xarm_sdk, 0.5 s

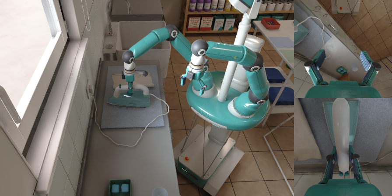R 492 -418 131, -1 0 -100, 71 70 0, 28. L 438 -33 324, 0 0 -100, 0 100 0, 96. Camera 1228 376 1080, -54 -48 -69, -67 74 1
right.set_servo_cartesian([492.3, -418.0, 130.7, -179.9, -0.4, 134.4])
right.set_gripper_position(247)
left.set_servo_cartesian([438.4, -33.4, 323.7, -180.0, 0.0, -179.9])
left.set_gripper_position(850)

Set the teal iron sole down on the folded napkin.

right.set_servo_cartesian([462.7, -450.8, 191.7, -180.1, -0.1, 134.3])
right.set_gripper_position(0)
left.set_servo_cartesian([437.5, -33.1, 324.2, -180.0, 0.1, -179.9])
